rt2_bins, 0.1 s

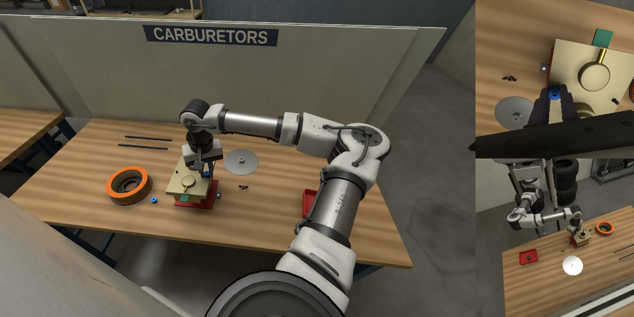R 562 304 135, 0 0 -100, -68 74 0, 17. Base. Head 26 47. Camera 242 35 638, 61 30 -73, 44 -90 0

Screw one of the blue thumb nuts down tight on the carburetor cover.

0 128 128 128 129 128 88 254 128 128 128 128 128
